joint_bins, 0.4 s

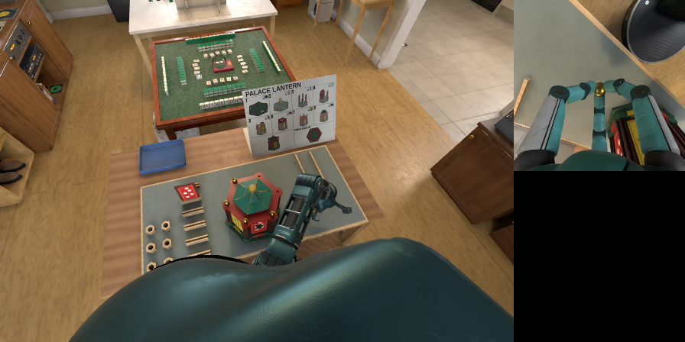R joints 63 17 79 -27 -65 -136, 241 -420 87, 0 1 -100, 23 97 1, 11, tips 0 -14 152, 14 8 151, -11 6 151. Torso joints 812. Base. Head -37 57. Camera 86 -42 893, 43 -33 -84, -60 -80 0

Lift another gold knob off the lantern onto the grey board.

133 135 78 110 160 165 21 128 116 134 142 134 135 116 132 134 128 128 128 128 128 128
